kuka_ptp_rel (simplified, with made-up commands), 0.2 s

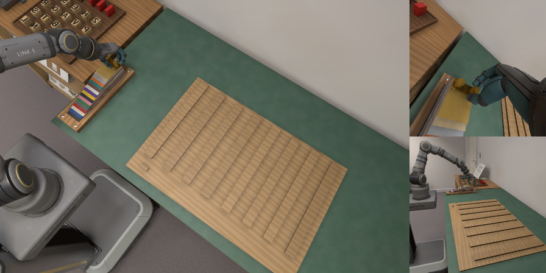R joints -59 22 -50 108 -4 26 36, 527 86 944, -2 0 -100, 96 -29 -2, 22, tips 13 22 105, 18 56 105, 4 56 105. Torso joints 511. Base. Camera 246 -458 1702, 30 17 -94, 58 -82 4

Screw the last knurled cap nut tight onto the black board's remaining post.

PTP_REL {A1 22.27, A2 -3.79, A3 20.31, A4 0.78, A5 17.00, A6 -1.87, A7 -35.39}
GRIP(21.8)
